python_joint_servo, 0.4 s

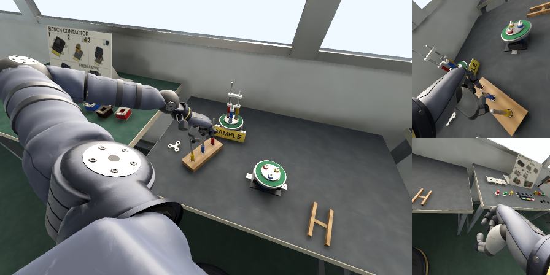R joints 26 132 -48 131 135 -19 -6, 360 -399 241, 0 26 -97, 100 0 0, 11, tips 17 28 106, 18 66 108, 6 43 74, -10 40 66, -21 39 59. L joints 56 101 -83 117 91 -27 -5, 394 423 91, -2 -7 -100, -95 32 0, 11, tips 18 -28 106, 18 -65 107, 6 -43 75, -10 -41 66, -21 -39 59. Torso joints 675. Base. Head 50 47. Camera 102 61 606, 44 52 -73, 76 -65 0
right.servo_j([0.449, 2.300, -0.833, 2.280, 2.355, -0.336, -0.108])
right.gripper.move(0.011)
right.move_thumb(0.017, 0.028, 0.106)
right.move_index(0.018, 0.066, 0.108)
right.move_middle(0.006, 0.043, 0.074)
right.move_ring(-0.010, 0.040, 0.066)
right.move_little(-0.021, 0.039, 0.059)
left.servo_j([0.982, 1.765, -1.445, 2.050, 1.590, -0.478, -0.088])
left.gripper.move(0.011)
left.move_thumb(0.018, -0.028, 0.106)
left.move_index(0.018, -0.065, 0.107)
left.move_middle(0.006, -0.043, 0.075)
left.move_ring(-0.010, -0.041, 0.066)
left.move_little(-0.021, -0.039, 0.059)
torso.move(0.675)
base.move(0.000, 0.000, 0.000)
head.move(0.865, 0.818)

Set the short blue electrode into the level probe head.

right.servo_j([0.449, 2.300, -0.834, 2.280, 2.355, -0.337, -0.108])
right.move_thumb(0.017, 0.029, 0.106)
right.move_ring(-0.010, 0.040, 0.065)
left.servo_j([0.926, 1.708, -1.500, 2.002, 1.512, -0.375, -0.055])
left.move_index(0.018, -0.066, 0.108)
left.move_ring(-0.010, -0.041, 0.065)
